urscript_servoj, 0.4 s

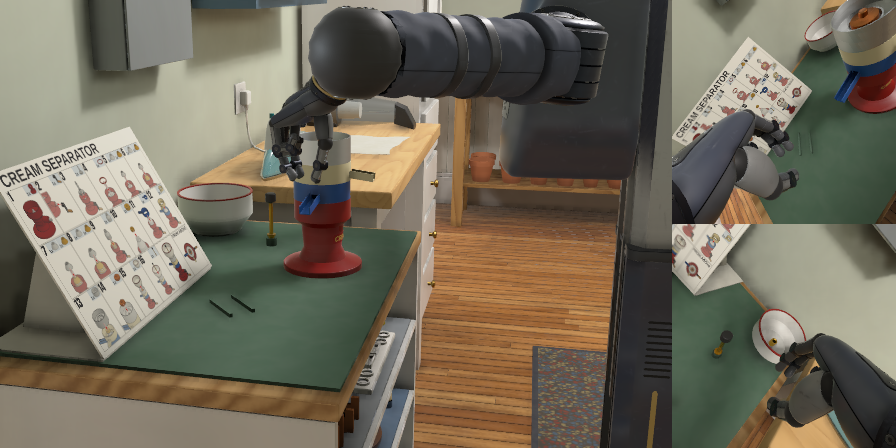R joints 49 75 -47 103 73 -59 13, 553 -391 200, 0 0 -100, 97 23 0, 35, tips 15 22 124, 24 72 126, 7 72 125, -10 41 65, -21 39 59. L joints 97 52 -94 137 60 -69 64, 433 108 247, 0 0 -100, -89 45 0, 23, tips 15 -28 124, 24 -66 125, 7 -66 125, -10 -40 66, -21 -38 59. Torso joints 709. Base. Camera 156 1319 517, 18 -95 -27, -98 -19 0
servoj([0.8562, 1.3042, -0.8232, 1.8051, 1.2756, -1.0231, 0.2250]) # right
rq_move(163) # right
set_thumb([0.015, 0.022, 0.124]) # right
set_index([0.024, 0.072, 0.126]) # right
set_middle([0.007, 0.072, 0.125]) # right
set_ring([-0.010, 0.041, 0.065]) # right
set_little([-0.021, 0.039, 0.059]) # right
servoj([1.6953, 0.9162, -1.6468, 2.3952, 1.0537, -1.2103, 1.1228]) # left
rq_move(194) # left
set_thumb([0.015, -0.028, 0.124]) # left
set_index([0.024, -0.066, 0.125]) # left
set_middle([0.007, -0.066, 0.125]) # left
set_ring([-0.010, -0.040, 0.066]) # left
set_little([-0.021, -0.038, 0.059]) # left
set_torso([0.709])
set_base([0.000, 0.000, 0.0000])

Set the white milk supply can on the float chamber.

servoj([0.9907, 0.9852, -0.9120, 1.4758, 1.0607, -1.0686, 0.2977]) # right
set_thumb([0.015, 0.021, 0.124]) # right
set_middle([0.007, 0.072, 0.126]) # right
servoj([1.6959, 0.9172, -1.6464, 2.3959, 1.0549, -1.2100, 1.1226]) # left
rq_move(193) # left
set_little([-0.021, -0.039, 0.059]) # left
set_base([0.000, 0.000, 0.0006])
